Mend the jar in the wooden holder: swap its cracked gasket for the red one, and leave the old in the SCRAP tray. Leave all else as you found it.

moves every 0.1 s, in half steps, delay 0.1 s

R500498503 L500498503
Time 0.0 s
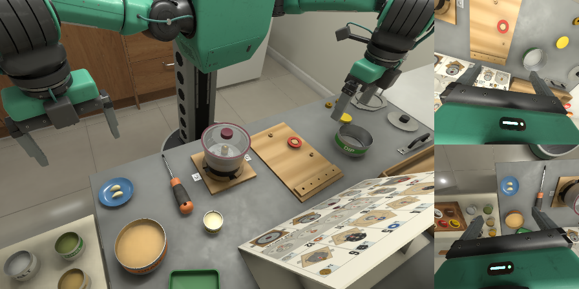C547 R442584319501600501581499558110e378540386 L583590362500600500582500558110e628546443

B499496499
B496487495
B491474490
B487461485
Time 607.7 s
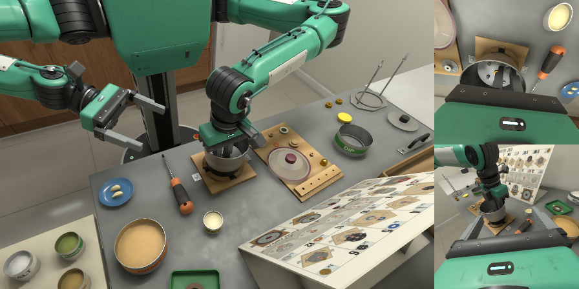C547 R469592342594526478477500403110e327554361 L507622344500600501418500442015e571559412

L500498503500384500500e496486499
L500498503500384500500
L502498501500386500500e496488499
L500498503500386500500
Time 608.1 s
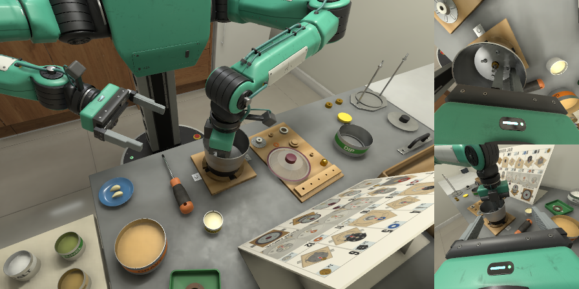C547 R469592342594526478477500403110e327554361 L506622344500600500489501401015e570556412

L500498503500386500500e494488498
L500498503500386500500
L502498501500386500500e494484500
L502498501500386500500
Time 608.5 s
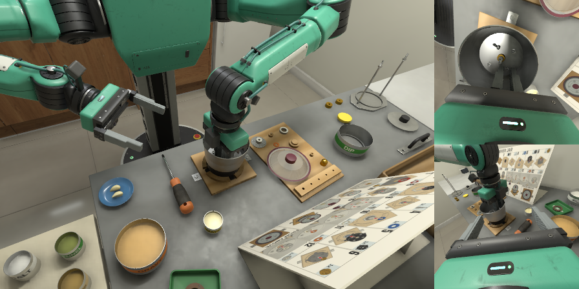C547 R469592342594526478477500403110e327554360 L506622344500600501558500418015e570553412

L500498503500386500500e493482499
L500498503500386500500
L500500503498392499500
L500510500500432500500
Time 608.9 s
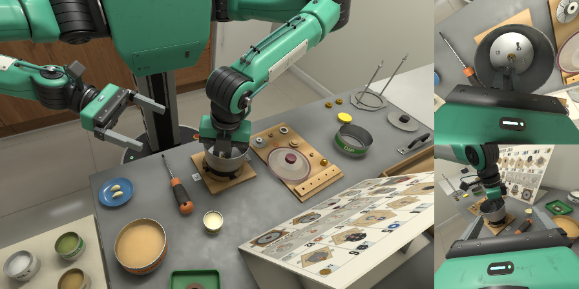C547 R469592342594526478477500403110e327554360 L507622344500600500600500498015e568549412

L498520499499474502500e494504495
L500518500e497504497
Le498508496
hold
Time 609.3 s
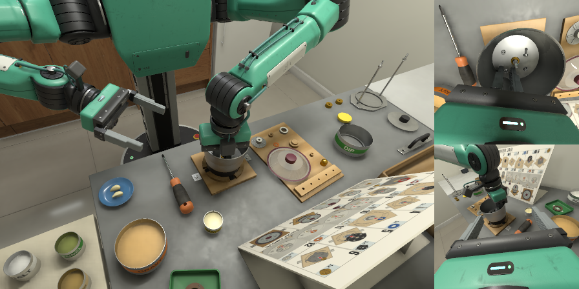C547 R469592342594526478477500403110e327555361 L506625344500600500598500519015e568549412

hold
L502498501500500500485
hold
hold
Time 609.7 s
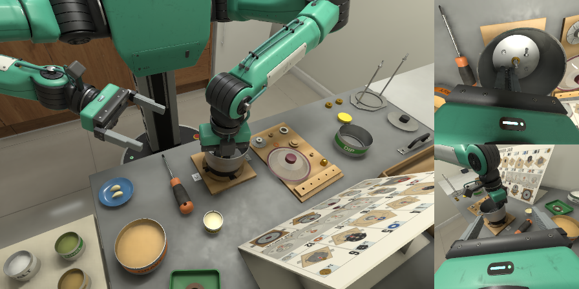C547 R469592342594526478477500403110e327555361 L506626344499600500598501518008e568549412

hold
L502498501500508500500
L502498501500546500500
L502498501500588500500e500516494
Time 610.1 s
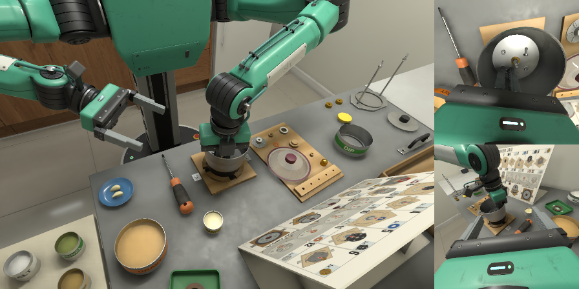C547 R469592342594526478477500403110e327554361 L506626344499600500599500513008e568549412

L502498501498610499500
L499498502498614499500e501518496
L499498502500614500500
L500498503500616500500e503514500
